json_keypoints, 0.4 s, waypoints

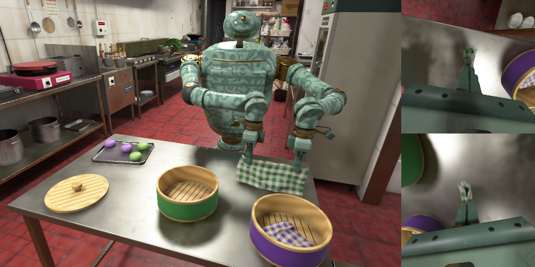R 564 44 94, 9 -2 -100, -97 24 -10, 2. L 601 210 93, 8 -2 -100, 97 -22 9, 2. Base. Camera 1354 -59 554, -90 -9 -42, -11 99 1
{"right": {"points": [552.6, 46.7, 213.2, 574.6, 41.1, 94.9, 553.2, 46.4, 92.7]}, "left": {"points": [590.5, 212.6, 212.2, 611.3, 207.5, 93.7, 590.1, 212.4, 91.7]}, "base": [0.0, 0.0, 0.000]}

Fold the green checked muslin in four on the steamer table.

{"right": {"points": [471.8, 66.1, 170.6, 520.4, 53.3, 60.9, 497.7, 58.8, 53.0]}, "left": {"points": [509.1, 232.2, 170.5, 554.8, 221.2, 59.6, 536.3, 225.5, 53.4]}, "base": [0.0, -0.2, 0.000]}
